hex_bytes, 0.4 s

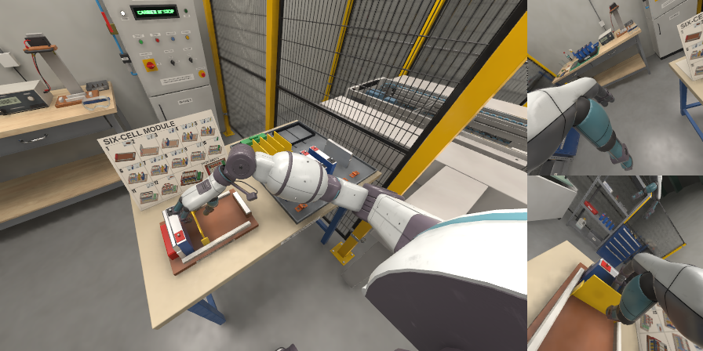R -221 512 315, -33 94 7, -83 -25 -49, 37, tips 21 29 154, 30 86 154, 5 87 154. L -627 288 -7, 0 100 1, 74 0 -67, 119, tips 21 13 152, 30 -130 154, 6 -130 154. Base. Head -28 46. Camera 618, 0 72 70, 100 0 0

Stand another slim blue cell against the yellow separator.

7A77CB69481980E7FEAF8800800800800800800800800800800800800800800800000800800800800800800800800800800800800800800
